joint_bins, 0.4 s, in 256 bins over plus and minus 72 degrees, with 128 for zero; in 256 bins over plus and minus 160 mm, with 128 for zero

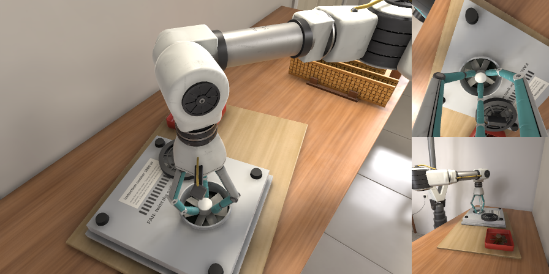R joints 94 23 -84 91 -92 95 -130, 528 17 56, 0 0 -100, 95 31 0, 28, tips 0 -20 198, 19 11 199, -18 11 199. Torso joints 264. Camera 290 193 553, 54 -44 -72, -67 -74 -6

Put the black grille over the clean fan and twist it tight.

128 128 128 128 128 128 128 58 128 124 129 132 130 128 124 130 128 128
